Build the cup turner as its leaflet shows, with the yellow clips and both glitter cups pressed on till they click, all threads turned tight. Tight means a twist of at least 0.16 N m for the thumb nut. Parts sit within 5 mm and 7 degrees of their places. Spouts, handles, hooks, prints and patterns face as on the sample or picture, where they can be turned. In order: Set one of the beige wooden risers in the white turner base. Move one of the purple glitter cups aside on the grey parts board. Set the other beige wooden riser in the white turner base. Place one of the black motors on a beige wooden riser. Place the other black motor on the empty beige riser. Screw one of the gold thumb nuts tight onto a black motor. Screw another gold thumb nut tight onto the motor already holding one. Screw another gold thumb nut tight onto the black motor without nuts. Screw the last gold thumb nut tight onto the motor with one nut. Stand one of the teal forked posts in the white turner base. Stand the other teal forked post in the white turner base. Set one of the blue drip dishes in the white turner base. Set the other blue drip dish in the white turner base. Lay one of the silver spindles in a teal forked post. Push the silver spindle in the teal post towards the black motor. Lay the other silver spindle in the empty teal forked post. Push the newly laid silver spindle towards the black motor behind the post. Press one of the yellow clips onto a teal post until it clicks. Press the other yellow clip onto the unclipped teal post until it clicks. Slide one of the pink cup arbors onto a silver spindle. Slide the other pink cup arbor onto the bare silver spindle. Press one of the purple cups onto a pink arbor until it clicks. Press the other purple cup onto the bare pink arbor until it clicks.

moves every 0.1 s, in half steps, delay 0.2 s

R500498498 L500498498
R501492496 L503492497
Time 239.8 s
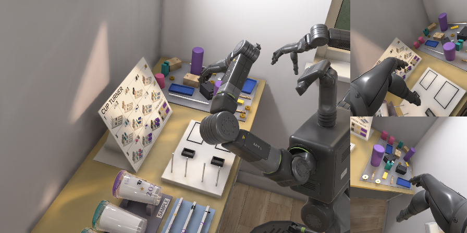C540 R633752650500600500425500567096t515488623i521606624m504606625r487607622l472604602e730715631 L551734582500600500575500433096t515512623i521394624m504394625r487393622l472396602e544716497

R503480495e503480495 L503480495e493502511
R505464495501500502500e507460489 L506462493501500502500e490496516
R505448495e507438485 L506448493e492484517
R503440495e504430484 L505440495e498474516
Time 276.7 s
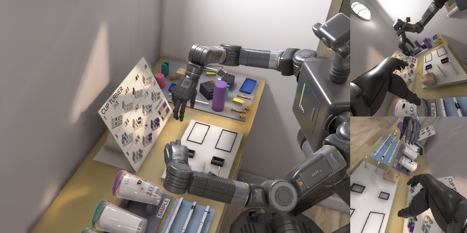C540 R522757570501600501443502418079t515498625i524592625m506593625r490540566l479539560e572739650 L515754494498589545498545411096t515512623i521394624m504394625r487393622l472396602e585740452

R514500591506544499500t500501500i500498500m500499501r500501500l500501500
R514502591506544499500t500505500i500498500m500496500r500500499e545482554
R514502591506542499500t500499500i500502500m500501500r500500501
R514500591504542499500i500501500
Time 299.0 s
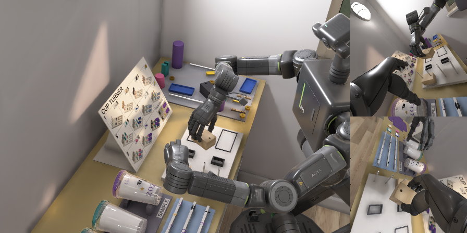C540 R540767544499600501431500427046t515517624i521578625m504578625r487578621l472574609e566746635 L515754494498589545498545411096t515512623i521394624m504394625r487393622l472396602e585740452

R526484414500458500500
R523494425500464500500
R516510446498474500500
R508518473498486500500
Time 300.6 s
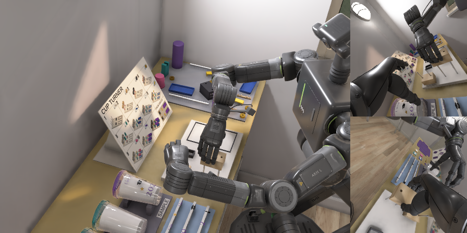C540 R547768520499600501467500406046t515517624i521578625m504578625r487578621l472574609e562745616 L515754494498589545498545411096t515512623i521394624m504394625r487393622l472396602e585740452

R501508502
R501510502
R501510502
R501510502
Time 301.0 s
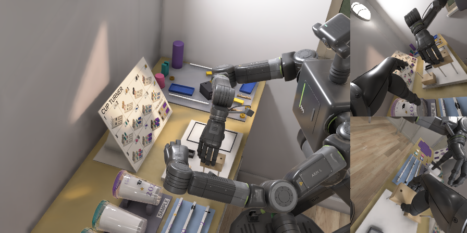C540 R547770520500600500469500405046t515517624i521578625m504578625r487578621l472574609e562747616 L515754494498589545498545411096t515512623i521394624m504394625r487393622l472396602e585740452

R503510503
R503510503
R501510502
R501508502
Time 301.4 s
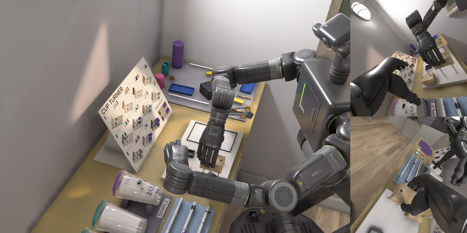C540 R547772520500600500469500405046t515517624i521578625m504578625r487578621l472574609e563748617 L515754494498589545498545411096t515512623i521394624m504394625r487393622l472396602e585740452

hold
hold
hold
hold
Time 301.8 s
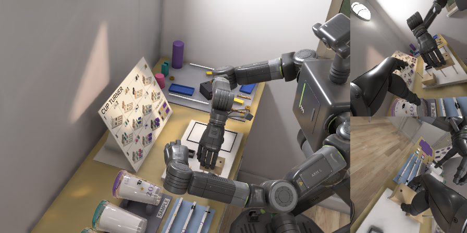C540 R547774520500600500469500405046t515517624i521578625m504578625r487578621l472574609e563749617 L515754494498589545498545411096t515512623i521394624m504394625r487393622l472396602e585740452

hold
hold
R501496504
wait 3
R503514505
R503530503
R503550503
R501556502
R501562504
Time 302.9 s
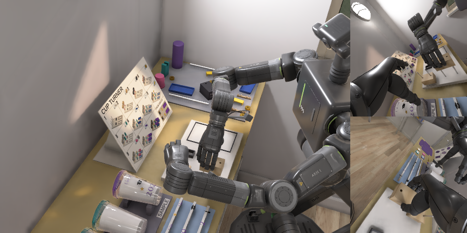C540 R547777520500600500469500405046t515517624i521578625m504578625r487578621l472574609e564751618 L515754494498589545498545411096t515512623i521394624m504394625r487393622l472396602e585740452

R501560504
R501554502
R503546503
R503536503
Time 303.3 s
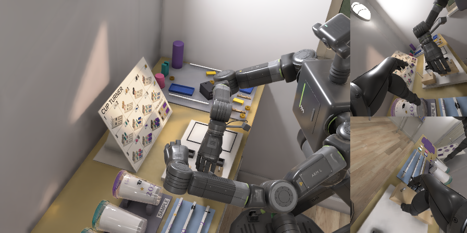C540 R546788520500600500469500405046t515517624i521578625m504578625r487578621l472574609e567757619 L515754494498589545498545411096t515512623i521394624m504394625r487393622l472396602e585740452

R503526503
R501514504
hold
hold
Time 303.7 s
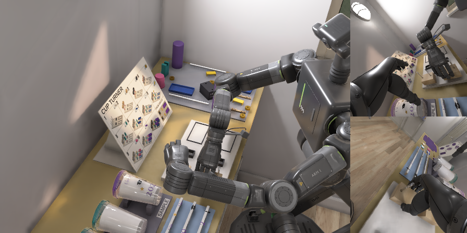C540 R547796520500600500469500405046t515517624i521578625m504578625r487578621l472574609e569761619 L515754494498589545498545411096t515512623i521394624m504394625r487393622l472396602e585740452

R501498502
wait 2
Rt502534490i499480496m500488497r500496500
Rt501521495i500488498m500492498r500497500
Rt500504500i500498500m500499500r500499500
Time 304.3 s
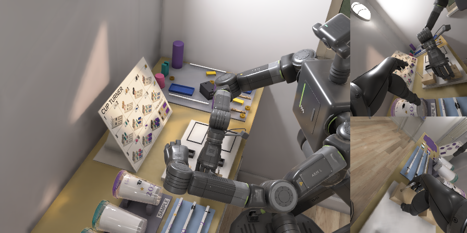C540 R547796520500600500469500405046t515517624i521579625m504579625r487579622l472574609e569761619 L515754494498589545498545411096t515512623i521394624m504394625r487393622l472396602e585740452

R501500504t500499500i500501500m500501500r500501500l500501500
Rt500499500i500501500m500501500r500502500l500502500
Rt500499500i500502500m500502500r500502500l500503500
Rt500498500i500502500m500502500r500503500l500504500
Rt500491500i500507500m500507500r500507500l500511500
Rt500490500i500510500m500510500r500509500l501511501
Ri500507500m500507500r500506500
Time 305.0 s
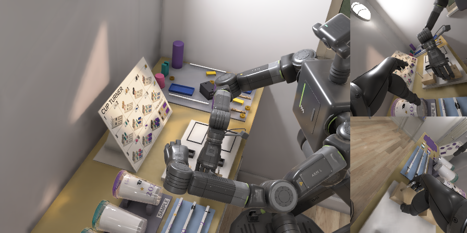C540 R547797521500600500469500405052t515515624i521582625m504582625r487581622l472576609e569761619 L515754494498589545498545411096t515512623i521394624m504394625r487393622l472396602e585740452

Rt500497500i500501500m500501500r500501500l501502500
Ri500497500l500502499
hold
hold
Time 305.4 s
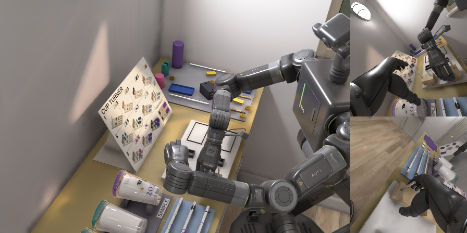C540 R547797521500600500469500405069t515505624i521590626m504590625r487589622l473587610e569761619 L515754494498589545498545411096t515512623i521394624m504394625r487393622l472396602e585740452

R505484497
R510474490
R531476472
R552488452
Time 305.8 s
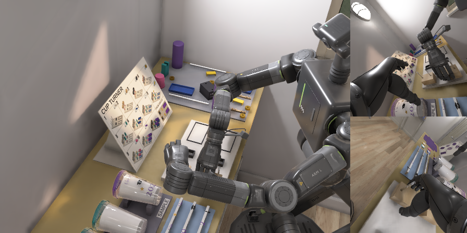C540 R547796520500600500469500405067t515506625i521587626m504588626r487588622l473589609e569761619 L515754494498589545498545411096t515512623i521394624m504394625r487393622l472396602e585740452

R568496438
R568498438t500501500
R557500448
R542500462
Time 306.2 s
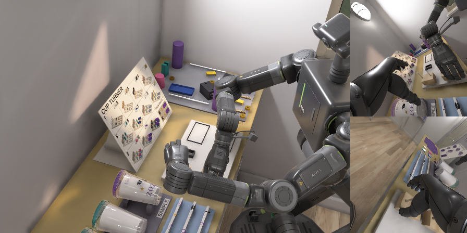C540 R555793512500600500469500405070t514502624i521587626m504588626r487588622l473589609e568761612 L515754494498589545498545411096t515512623i521394624m504394625r487393622l472396602e585740452

R522498483
hold
hold
R501498502
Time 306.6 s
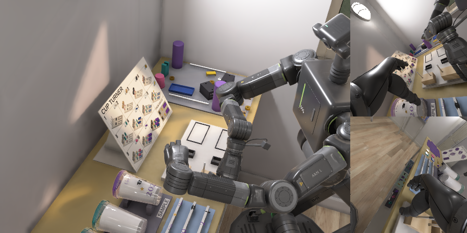C540 R563793504500600500469500405067t515506624i521587626m504588626r487588622l473589609e569762604 L515754494498589545498545411096t515512623i521394624m504394625r487393622l472396602e585740452

hold
R502492500e505502497 L503492503e495506513
R502480500500500502500e518508492 L503478503e490510535
R502468500e530508486 L503466503e486504552
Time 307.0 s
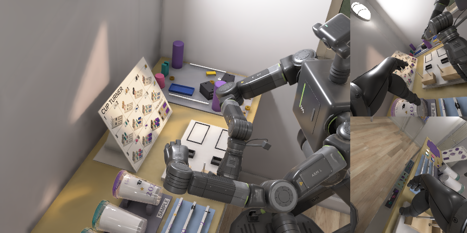C540 R563793504500600500469500405066t515506624i521587626m504588626r487588622l473589609e569762604 L515754494498589545498545411096t515512623i521394624m504394625r487393622l472396602e585740452

R503468503e534508485 L503468503e485494554
Re530514486 L501484502e487496546
Le491502529
hold
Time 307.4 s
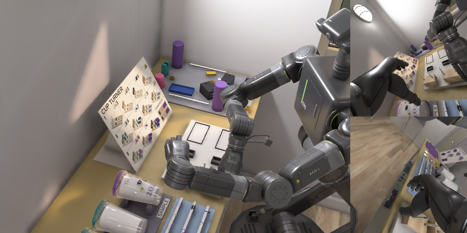C540 R563788504499600500469500405066t515506624i521587626m504588626r487588622l473589609e573764602 L515749494498589545498545411096t515512623i521394624m504394625r487393622l472396602e583741460

hold
hold
hold
B501503499
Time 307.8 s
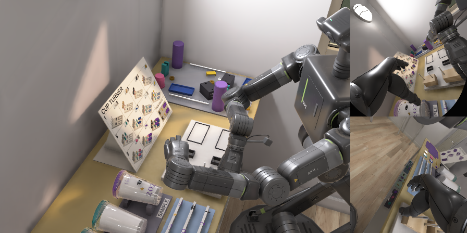C540 R563788504499600500469500405066t515506624i521587626m504588626r487588622l473589609e575765601 L515749494498589545498545411096t515512623i521394624m504394625r487393622l472396602e582742463

B505512494
R500498500 B511524487
B514531483
B512527485
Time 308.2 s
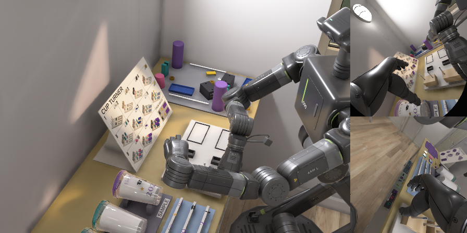C540 R562788503499600500468499405066t515506624i521587626m504588626r487588622l473589609e575765600 L514748494499590544497544410096t515512623i521394624m504394625r487393622l472396602e581741462

B507516492
hold
hold
R506494512498500500500
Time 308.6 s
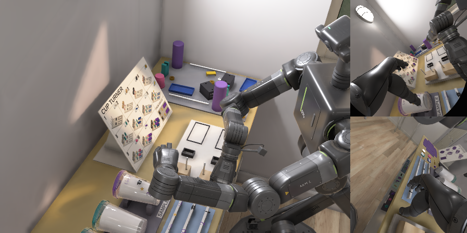C540 R556789494500600501465501406066t515506624i521587626m504588626r487588622l473590609e573765592 L507750485501589546494546411096t515512623i521394624m504394625r487393622l472396602e574741454

hold
hold
hold
hold
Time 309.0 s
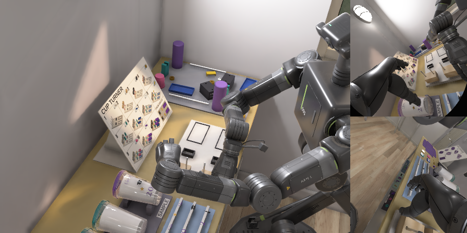C540 R557788497500600500465500406066t515506624i521587626m504588626r487588622l473590609e574765593 L508749489500589545494545411096t515512623i521394624m504394625r487393622l472396602e574741455

hold
hold
hold
hold
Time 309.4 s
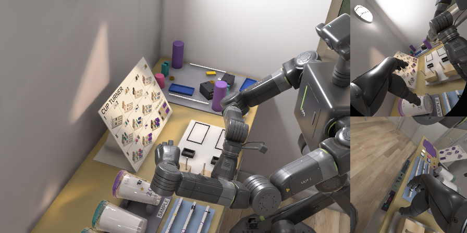C540 R557788496500600500465500406066t515506624i521587626m504588626r487588622l473590609e573765592 L508749488500589545494545411096t515512623i521394624m504394625r487393622l472396602e574741454

Re486482507
Re472460516
Re464444521
Re465440519
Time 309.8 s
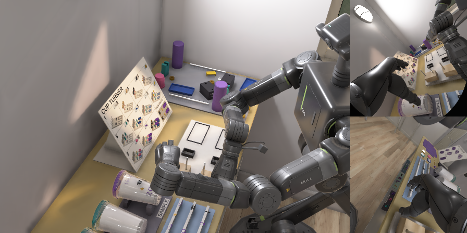C540 R557788496500600500465500406066t515506624i521587626m504588626r487588622l473590609e573764593 L508749488500589545494545411096t515512623i521394624m504394625r487393622l472396602e574741454

Re475452513
hold
hold
hold
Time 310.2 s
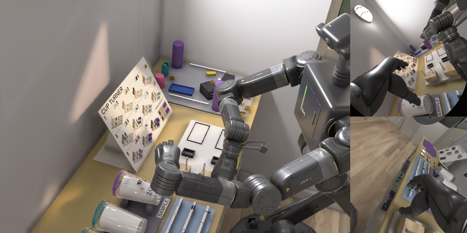C540 R557788496500600500465500406066t515506624i521587626m504588626r487588622l473590609e566754596 L508749488500589545494545411096t515512623i521394624m504394625r487393622l472396602e574741454

R501476502t500497500i500503500m500503500r500504500l500501500
R501448502t500491500i500509500m500508500r500509500l500506498
R501412502t500486500i500511501m500513500r500512500l500509496
R503390503r500510500l500509496
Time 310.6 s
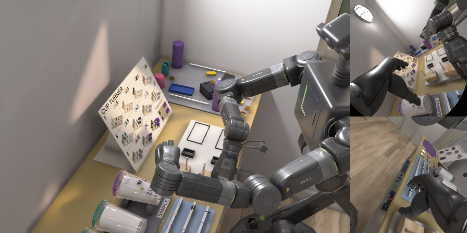C540 R557786496500600500465500407069t515505625i521589626m504589626r487590622l473590609e566753596 L508749488500589545494545411096t515512623i521394624m504394625r487393622l472396602e574741454

R503376503i500505499l499507497
R502374509500504500500
R500386527502514500500l500501500e479432501
R497404547502526500500
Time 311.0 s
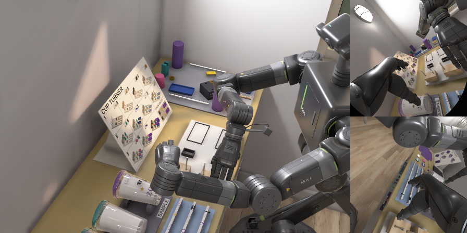C540 R557766496500600500465500406093t515492624i521599626m504601626r487601622l472601604e562744594 L508749488500589545494545411096t515512623i521394624m504394625r487393622l472396602e574741454

R495440567502536500500
R495474575502542500500
R495500577502544500500
R495506577504544501500
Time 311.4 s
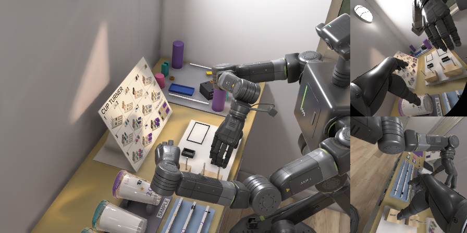C540 R556750505499600501448500414092t515492624i521597627m504601626r487601622l472601604e559733597 L508749488500589545494545411096t515512623i521394624m504394625r487393622l472396602e574741454

R494508579504544501500
R493508576504542501500
R492510580502542500500
R490510580502542500500e508486553
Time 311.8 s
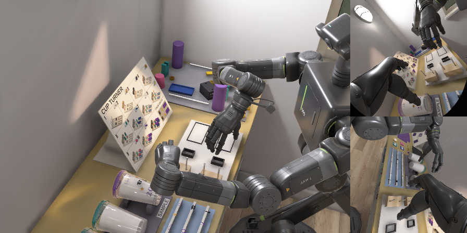C540 R554751520499600503426501433092t515492624i521597627m504601626r487601622l472601604e560733606 L508749488500589545494545411096t515512623i521394624m504394625r487393622l472396602e574741454

R489508582504544501500e506460561
R485508581504544501500e508442563
R485508583504544501500e512440564
R483508584504544501500e516440565
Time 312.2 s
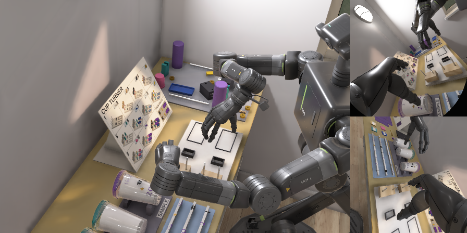C540 R552753535500600504410502457092t515492624i521597627m504601626r487601622l472601604e561731616 L508749488500589545494545411096t515512623i521394624m504394625r487393622l472396602e574741454

R480508586504544501500e519448560
R478508585502542500500e524456557
R476508585502542500500e525466551
R476506585504542501500e526466549
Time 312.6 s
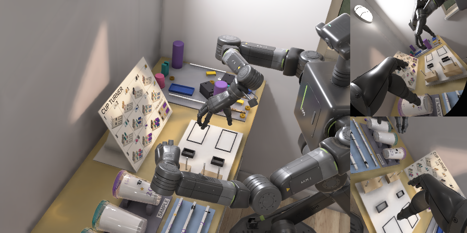C540 R548755550501600506401502485092t515492624i521597627m504601626r487601622l472601604e564720628 L508749488500589545494545411096t515512623i521394624m504394625r487393622l472396602e574741454

R477508589504544501500e529468552
R483508591504544501500e530478548
R489508594502544500500e535478551
R493508595502542500500e538482550
